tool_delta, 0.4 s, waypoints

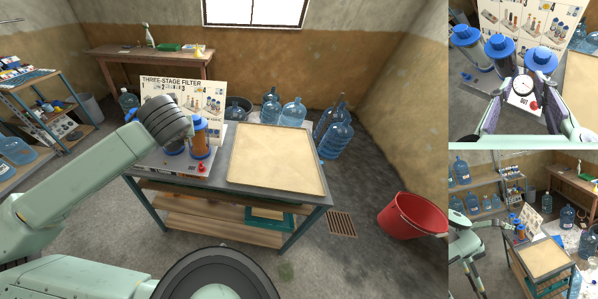R -138 331 418, -14 67 73, 98 0 19, 41. Camera 557, 0 70 71, 100 0 0

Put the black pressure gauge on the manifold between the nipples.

R491415550510503491495
